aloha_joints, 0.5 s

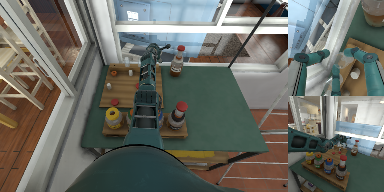R joints 11 53 39 -38 -17 -142, 809 -179 118, 58 -23 -79, -73 28 -62, 39, tips 0 -25 152, 25 15 153, -25 14 153. Torso joints 610. Base. Head -8 55. Camera 101 -10 714, 57 -8 -82, -14 -99 0
[0.193, 0.919, 0.673, -0.656, -0.288, -2.471, 0.26, 0.000, -0.025, 0.152, 0.025, 0.015, 0.153, -0.025, 0.014, 0.153, 0.610, 0.000, 0.000, 0.000, -0.140, 0.961]

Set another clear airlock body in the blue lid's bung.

[0.193, 0.903, 0.859, -0.424, -0.435, -2.718, 0.12, 0.000, -0.018, 0.149, 0.013, 0.008, 0.148, -0.013, 0.007, 0.148, 0.610, 0.000, 0.000, 0.000, -0.137, 0.961]
